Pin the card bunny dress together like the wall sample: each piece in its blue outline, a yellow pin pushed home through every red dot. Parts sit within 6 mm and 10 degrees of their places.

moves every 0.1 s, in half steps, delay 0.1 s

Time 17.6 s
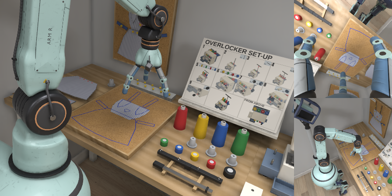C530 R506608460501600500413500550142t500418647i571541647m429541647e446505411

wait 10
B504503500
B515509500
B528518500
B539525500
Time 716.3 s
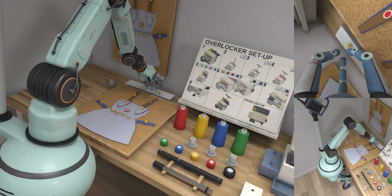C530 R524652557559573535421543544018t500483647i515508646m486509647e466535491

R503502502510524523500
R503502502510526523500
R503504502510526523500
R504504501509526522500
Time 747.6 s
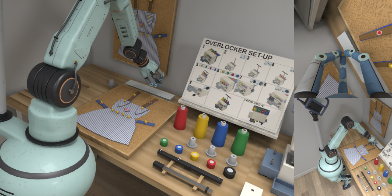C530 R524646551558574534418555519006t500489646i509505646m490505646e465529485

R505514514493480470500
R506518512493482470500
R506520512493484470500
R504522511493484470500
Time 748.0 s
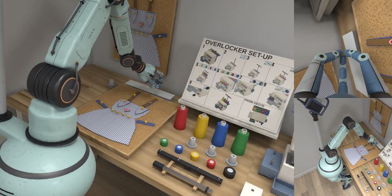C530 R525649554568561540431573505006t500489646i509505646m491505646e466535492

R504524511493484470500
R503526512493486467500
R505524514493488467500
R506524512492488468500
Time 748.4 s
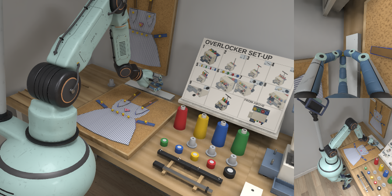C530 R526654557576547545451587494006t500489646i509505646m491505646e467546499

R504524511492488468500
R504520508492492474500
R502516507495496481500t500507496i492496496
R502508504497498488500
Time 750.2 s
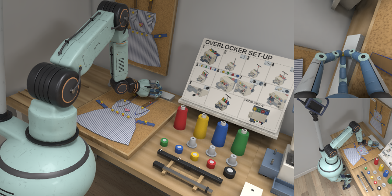C530 R527663559582531549474595484006t500489646i509505647m491505646e469559507

R500500500
hold
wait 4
R500498500
R502496501500500503500
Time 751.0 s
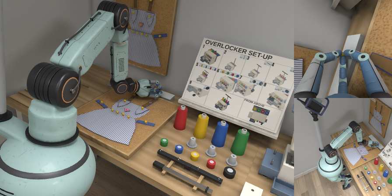C530 R527663559582531549473595484006t500489646i509505647m491505646e469559507

R502498504498500506500
R502498504497500508500
R502498501496500505500
Rt500506497i491496495
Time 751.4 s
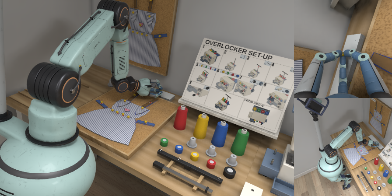C530 R528662560580535548470594483006t500489646i509505647m491505646e469557506

hold
hold
hold
R500502500
hold
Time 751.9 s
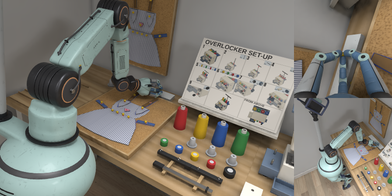C530 R528662560580535548470594482006t500489646i509506646m491505646e469557506

hold
R500502500
hold
hold
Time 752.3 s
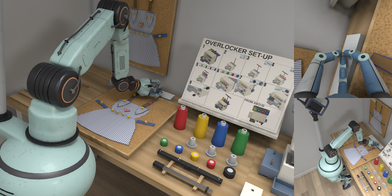C530 R528663560580535548470594482006t500489646i509505646m491505646e469557506

R500502500
hold
R499500502
R502498501
hold
R501496498
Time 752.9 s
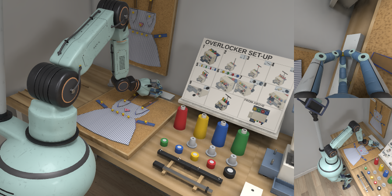C530 R528662560580535548470594482006t500489646i509505646m491505646e469557506

R498496496
hold
hold
R500502500
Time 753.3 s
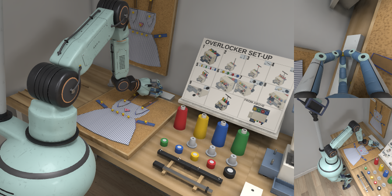C530 R528662559580535548470594482006t500489646i509505646m491505646e469556505

hold
R500502500
R500502500
R500502500
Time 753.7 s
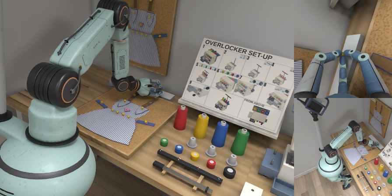C530 R528662559580535548470594482006t500489646i509505646m491505646e469557506

R500502500
R500502500
R500502500
hold
R500502503i492495496m510497495
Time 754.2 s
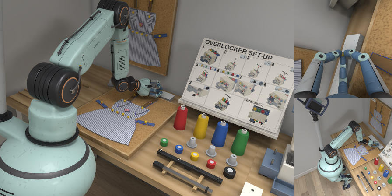C530 R528663559580535548470594482006t500489646i509505646m490505646e469557506

R499500502
R498498503
hold
R500498503
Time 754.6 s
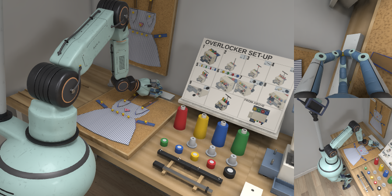C530 R527662560580535548470594482006t500489646i510505647m491505646e469557506

R503496502t500506498i491496495m508495495
hold
hold
R500502500
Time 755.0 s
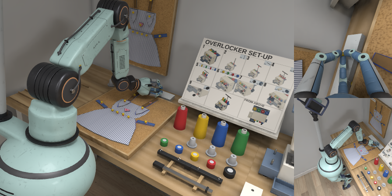C530 R528662560580535548470594482006t500489646i509505647m491505646e469557505

hold
R500502500
hold
R500502500
hold
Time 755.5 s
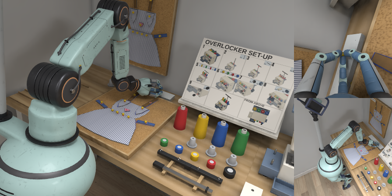C530 R528662560580535548470594482006t500489646i509505647m491505646e469557506

R500502500
hold
hold
R498502499
R500500500
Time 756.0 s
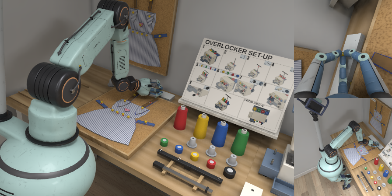C530 R528663560580535548470594482006t500489647i509505647m491505646e469557506

R503498500
hold
R502496497
R502496497
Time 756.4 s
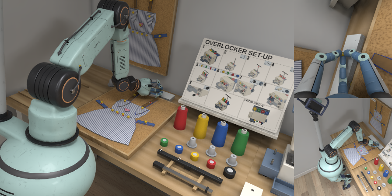C530 R528662560580535548470594482006t500489647i509505647m491505646e469557505

hold
R500502500
hold
R500502500
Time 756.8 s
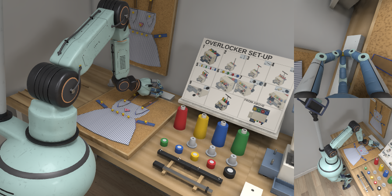C530 R528662559580535548470594482006t500489647i509505647m491505646e469557505

hold
R500502500
R500502500
R500502500
hold
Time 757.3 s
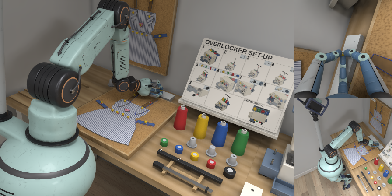C530 R528663559580535548470594482006t500489647i509505647m491505646e469557506

R500502500
hold
R499500502
R498498499
hold
R500498497
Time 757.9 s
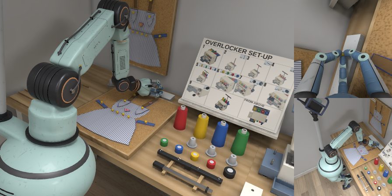C530 R528662559580535548470594482006t500489647i509505647m491505646e469557505

R497496498
hold
hold
R500502500
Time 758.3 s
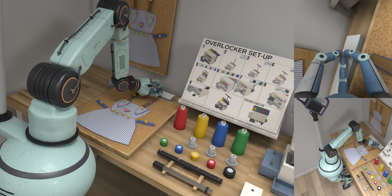C530 R528662559580535548470594482006t500489647i509505647m491505646e469556505

R500504500t501507496i491496495m508496496
hold
hold
R500502500
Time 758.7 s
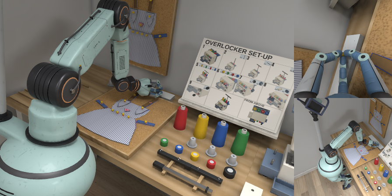C530 R528662559580535548470594482005t500489646i509506647m491505646e469557505

hold
hold
R500502500
R502500501
R499498502
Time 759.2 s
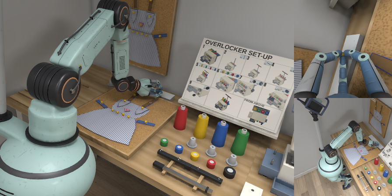C530 R528662559580535548470594482006t500489646i509505646m490505646e469557506

R496498502
hold
R499496502
hold
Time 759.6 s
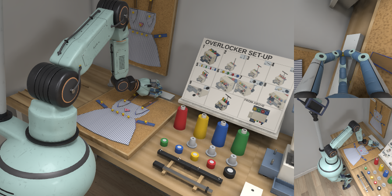C530 R527662559580535548470594482005t500489646i509506646m490505646e469556505

R500500500
R500502500
R500502500
R500502500
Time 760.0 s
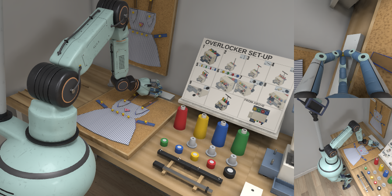C530 R527662559580535548470594482005t500489646i509506646m490505646e468556506

R500502500
hold
R500502500
hold
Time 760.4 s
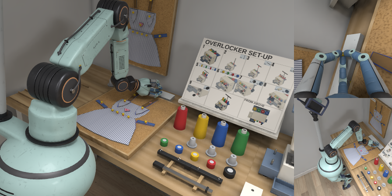C530 R527662559580535548470594482005t500489646i509506646m491505646e469557506

R500502500
hold
R500502500
hold
R500504500
hold
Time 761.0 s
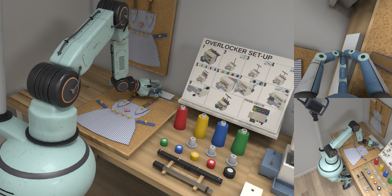C530 R527663559580535548470594482005t500489646i509505646m491505646e469557506

hold
R502502501
hold
R499502502
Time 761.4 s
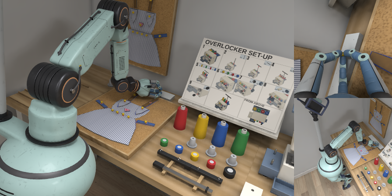C530 R527664559580535548470594482005t500489646i509505646m491505646e469558506

R499504502
R500504500
R500504500499502502500
R500504500496502502500
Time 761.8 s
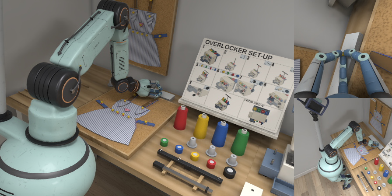C530 R527664559580536548469593482005t500489646i509505646m491505646e469558506

R500502500496500502500
R500500500494500501500
R500500500494500501500
R500500500496500502500
